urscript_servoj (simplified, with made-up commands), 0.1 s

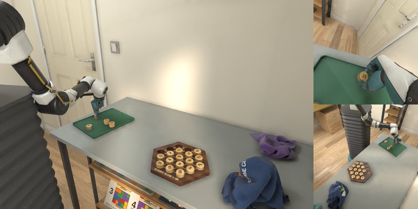R joints 23 -3 70 23 -65 -45, 543 -139 811, 0 0 -100, 76 65 0, 15, tips 15 25 124, 15 66 126, 7 44 68, -10 40 60, -21 39 55. Torso joints 448. Base. Camera -492 -715 1359, 90 18 -40, 19 -98 -1
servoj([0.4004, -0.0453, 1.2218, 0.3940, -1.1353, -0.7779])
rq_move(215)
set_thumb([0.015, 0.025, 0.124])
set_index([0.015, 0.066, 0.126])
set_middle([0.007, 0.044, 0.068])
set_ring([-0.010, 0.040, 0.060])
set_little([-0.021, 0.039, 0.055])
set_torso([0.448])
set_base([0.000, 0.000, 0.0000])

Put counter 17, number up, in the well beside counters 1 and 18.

servoj([0.3877, -0.0433, 1.2961, 0.3806, -1.1878, -0.7404])
rq_move(253)
set_thumb([0.016, 0.037, 0.121])
set_index([0.017, 0.054, 0.122])
set_middle([0.007, 0.044, 0.065])
set_ring([-0.010, 0.040, 0.059])
set_little([-0.021, 0.040, 0.053])
set_base([0.000, 0.000, 0.0002])
